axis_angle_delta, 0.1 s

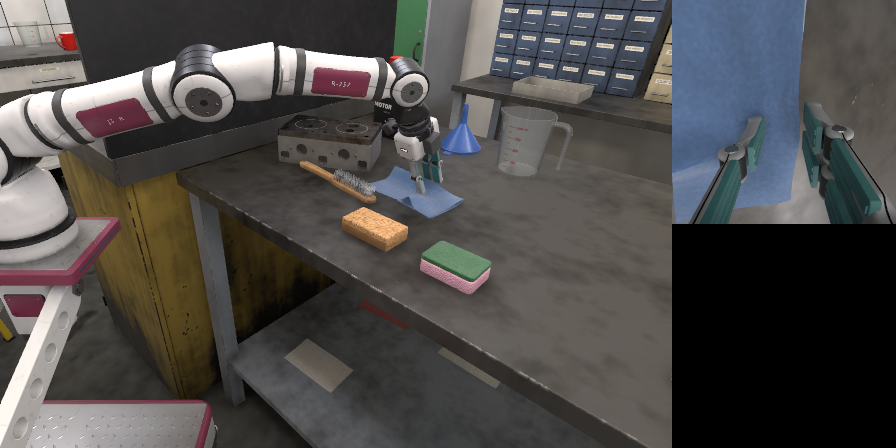R 456 -804 892, 28 -32 -91, 60 -68 43, 32. Camera -402 -585 1281, 86 -2 -50, -2 -100 1

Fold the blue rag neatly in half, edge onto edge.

position: 0.7 -0.8 0.4; rotation: -0.71 -0.70 0.01 2.8; gripper: 4.1
